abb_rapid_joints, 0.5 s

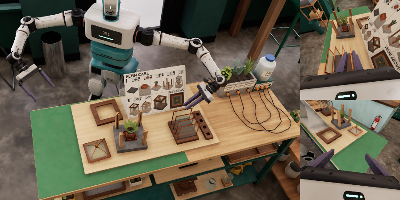R joints 80 59 -83 79 -47 62 -69, 564 -223 201, 20 76 -62, 97 -26 0, 128. L joints 94 103 -101 61 -39 89 -101, 326 608 190, 46 -59 -66, -81 -58 -4, 20. Torso joints 402. Base. Camera 1596 608 1600, -65 -12 -75, -30 95 11
T_ROB_R: MoveAbsJ [80.2,59.4,-83.4,78.7,-47.1,62.1,-69.5], vmax, fine, tool0;
T_ROB_R: g_MoveTo 127.5;
T_ROB_L: MoveAbsJ [93.9,103.1,-101.4,61.2,-38.6,88.6,-101.5], vmax, fine, tool0;
T_ROB_L: g_MoveTo 20.2;
Set_torso [402.4];
Set_base [0.0,0.0,0.0];

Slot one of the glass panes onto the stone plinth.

T_ROB_R: MoveAbsJ [80.1,59.4,-83.4,78.6,-47.0,62.1,-69.6], vmax, fine, tool0;
T_ROB_L: MoveAbsJ [97.8,102.8,-111.8,64.5,-36.0,81.6,-104.2], vmax, fine, tool0;
Set_torso [403.7];
